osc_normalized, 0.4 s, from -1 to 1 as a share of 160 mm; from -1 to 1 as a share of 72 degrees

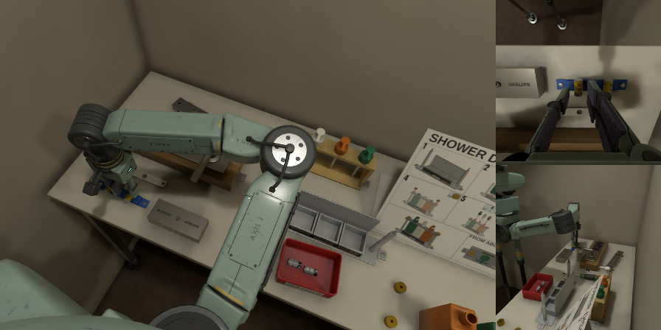R 426 372 60, 0 0 -100, -18 98 0, 31. Base. Camera 253 -38 797, 47 23 -85, 54 -84 7

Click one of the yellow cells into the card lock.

[0.007, 0.002, -0.121, 0.000, 0.000, 0.000, 0.49, 0.000, 0.000, 0.000]
